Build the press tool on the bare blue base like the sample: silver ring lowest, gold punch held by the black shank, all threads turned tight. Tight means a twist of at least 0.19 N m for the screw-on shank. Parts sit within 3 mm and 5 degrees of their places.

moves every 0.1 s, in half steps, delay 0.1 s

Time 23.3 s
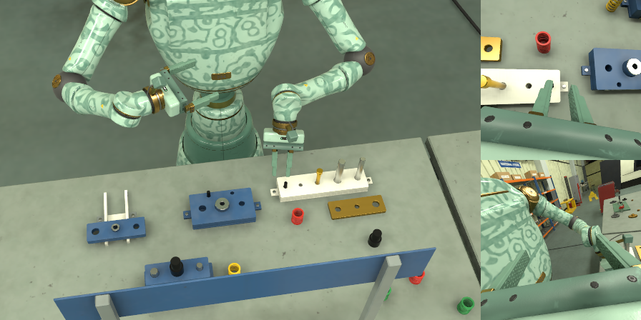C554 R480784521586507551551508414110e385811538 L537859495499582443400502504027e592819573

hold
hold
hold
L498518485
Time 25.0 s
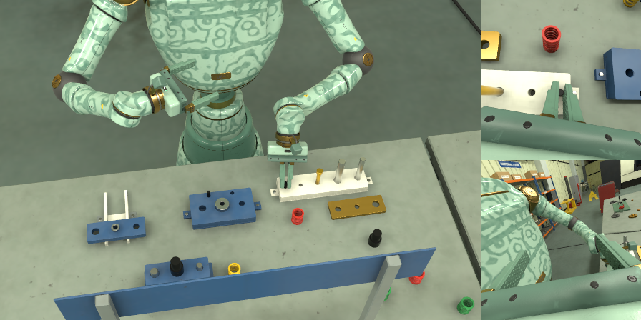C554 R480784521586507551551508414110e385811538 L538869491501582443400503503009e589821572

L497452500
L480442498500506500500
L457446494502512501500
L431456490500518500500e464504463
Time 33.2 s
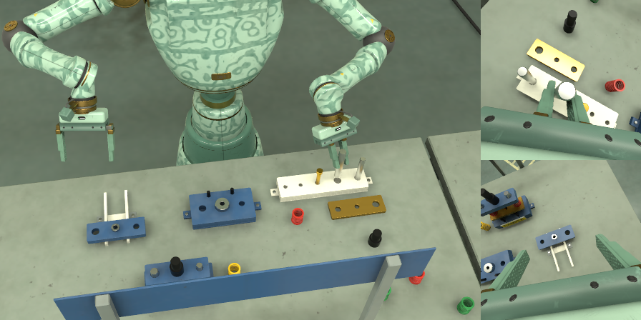C554 R405812477500582442400501500110e354784559 L574844496525582448409502459019e604810579

L421430481500528500500
L405446478500528500500
L396462475500528500500
L394474476499528502500e439516439
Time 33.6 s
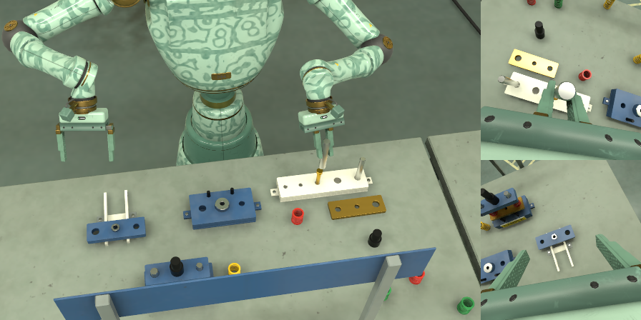C554 R405813477500582442400501501110e355784559 L553830490513582444402503481019e596811566

L392486477499528502500
L392494477500528500500
L392498477500528500500
L392504477499528502500
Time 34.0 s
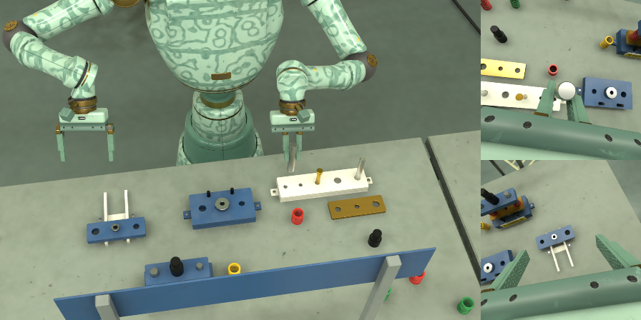C554 R405813477500582442400500501110e355784558 L533829485503582444400503499019e582813554

L394510478499528502500e433510467
L391514479499528502500
L392520480499528502500
L395524480499528502500
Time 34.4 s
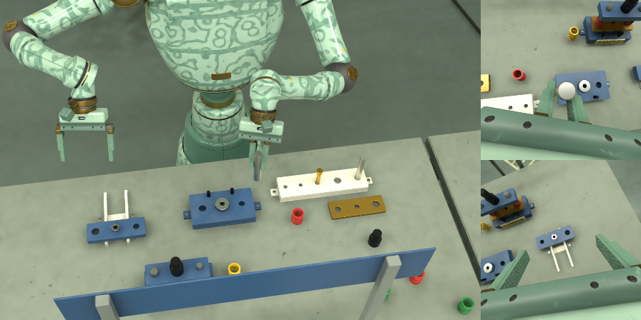C554 R405813477500582442400500501110e355784559 L510832479491583444402502520019e568814546

L398530480499528502500
L400534481500528500500
L404544482500528500500e437500487
L414552483500526503500
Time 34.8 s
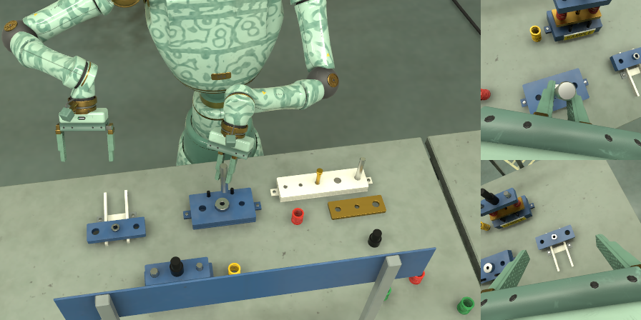C554 R405813477500582442400501501110e355784559 L485841473479583449410503543019e554813542

L444556491500520503500
L474552496499512502500
L494534500
hold
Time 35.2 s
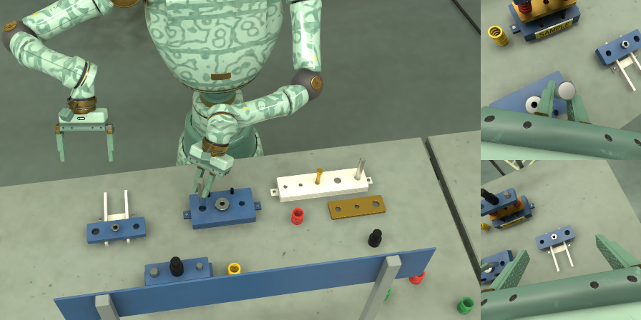C554 R405813477500582442400501501110e354784559 L477852472473583451414502552019e548814542

hold
hold
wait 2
L502500501
hold
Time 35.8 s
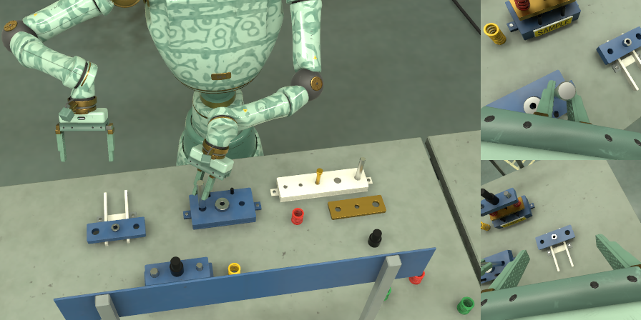C554 R405813477500582442400501500110e354784559 L477852472473583451414502551019e549814542

hold
hold
L502508501
L500520500
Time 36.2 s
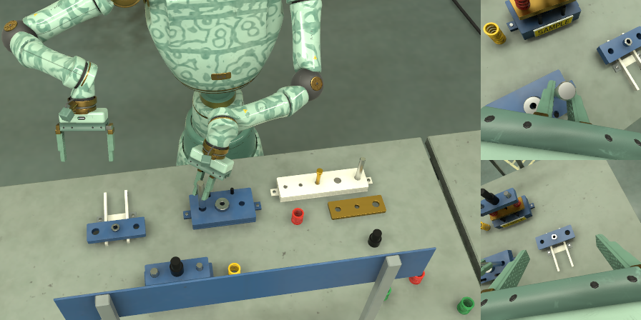C554 R405813477500582442400501500110e354784559 L477853472473583451414502551019e549815542

L500522500
L499520502
L500524503
L502524501
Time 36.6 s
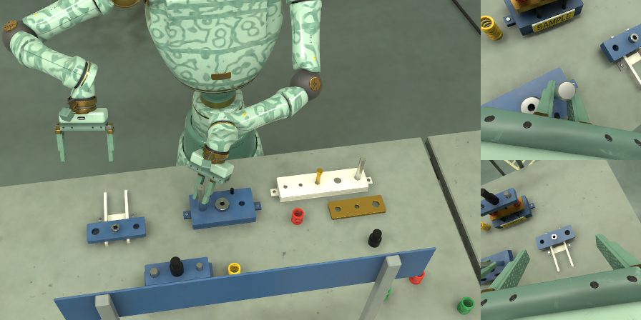C554 R405813477500582442400501500110e354784559 L477859472473583451414502551019e548816543

L502514501
hold
hold
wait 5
L499498502500502500513
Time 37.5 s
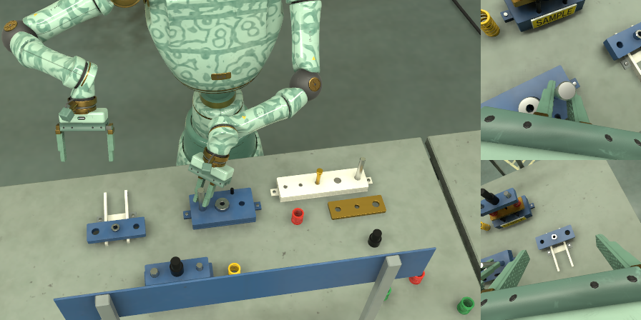C554 R405813477500582442400501500110e354784559 L478861472473583451414502551019e548817544

hold
L502500501500500500500
hold
L500486500
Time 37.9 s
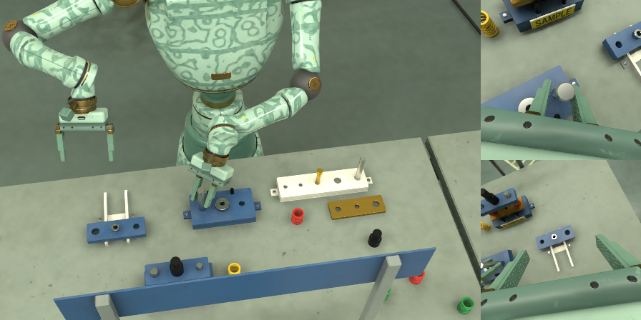C554 R405813477500582442400501500110e354784559 L478861472472583451415502552032e548816544

L499462502
L500444500
L502438501
L509438502500498500500e505488491
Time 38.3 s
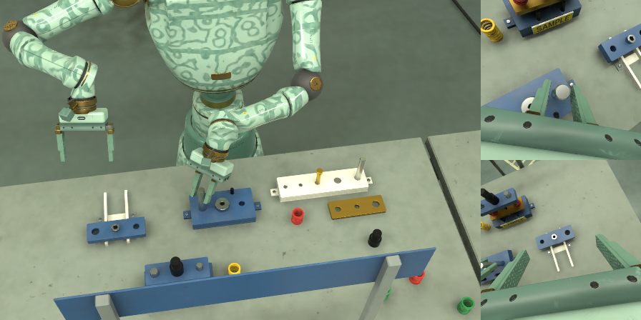C554 R405813477500582442400501500110e354784559 L477851472472583451415502552032e549814541

L520442504500492500500
L545454510500486500500
L578472518500480500500
L601486522500474500500
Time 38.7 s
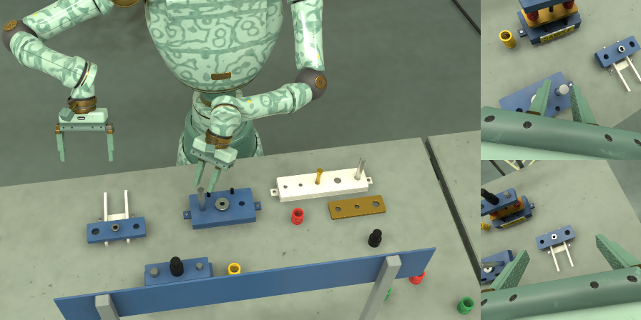C554 R405813477500582442400501500110e355784559 L484841474476583449411502545032e556813542

L606494524500472500500
L608498526500472500503e568518538
L606500524501472498500
L606502524501470498500
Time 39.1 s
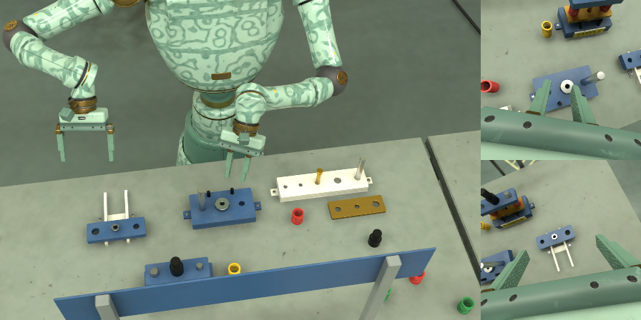C554 R405813477500582442400501500110e354784559 L506839479486582445404502527035e571817550

L608502526500470500500
L608504528500472500500
L607504527501472498500e561498549
L607504527501472498503e557496550
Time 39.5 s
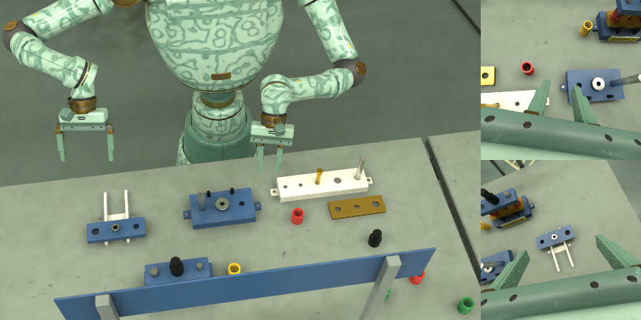C554 R405813477500582442400501500110e354784559 L529839486498582442400502506035e585817560

L607504527501472498500
L607504527500472500500
L608504526500470500500
L607502527500472500500
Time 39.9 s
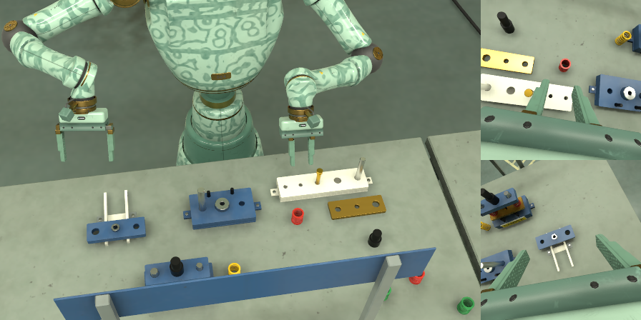C554 R405813477500582442400501500110e354784559 L555840493512582443402502482038e598813572

L607502527501472498500
L604502527501472498500
L604500527500472500500
L597498526500474500500e537462549
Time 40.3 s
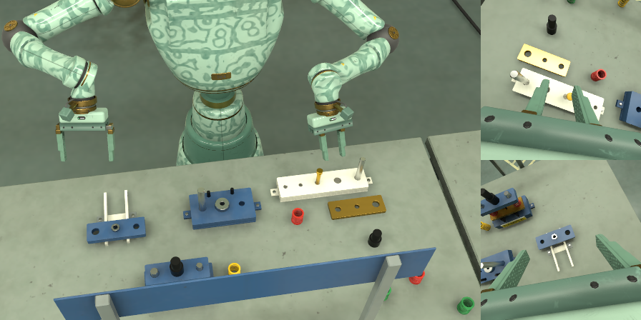C554 R405813477500582442400501500110e354784559 L575840498522581446406502465038e610804584

L578498521501480498500e525470535
L552500514501486498500
L523500507
hold
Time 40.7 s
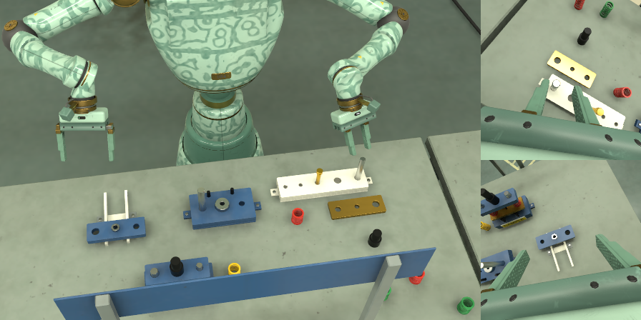C554 R405813477500582442400501500110e354784559 L589839502529581450412502453038e614799590

hold
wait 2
L498500499
hold
hold
